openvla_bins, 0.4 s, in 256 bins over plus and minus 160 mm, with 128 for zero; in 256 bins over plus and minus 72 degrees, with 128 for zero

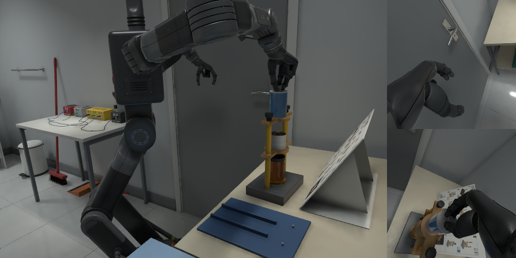R 288 -144 920, 4 96 27, 80 -19 56, 8, tips 15 33 124, 24 54 125, 6 58 126, -11 43 56, -22 41 51. L 71 -260 1527, 5 96 26, -97 11 -22, 70, tips 15 -4 124, 24 -89 126, 6 -90 126, -10 -40 66, -22 -39 59. Base. Camera 503, -5 -96 -27

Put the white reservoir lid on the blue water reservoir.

128 128 128 128 128 128 50 129 122 128 128 135 129 128 136 128 128 127 129 128 128 128 128 128 128 128 128 128 187 128 128 128 128 128 128 128 128 128 128 128 128 128 128 128 128 128 128
